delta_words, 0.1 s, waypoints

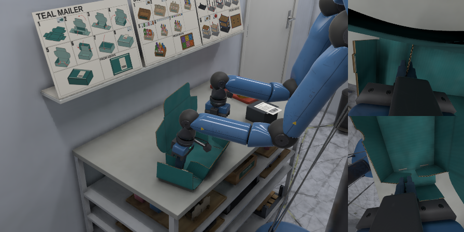R 184 748 1257, 0 100 0, -87 0 49, 8. L 24 807 1068, -15 99 8, 49 0 87, 6. Base. Camera 840, 0 48 88, 100 0 0

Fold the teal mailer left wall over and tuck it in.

R left 21 down 17 away 11 tipaway 0 open 6 L left 1 down 6 tipnear 1 tipright 1 close 6 B500500500
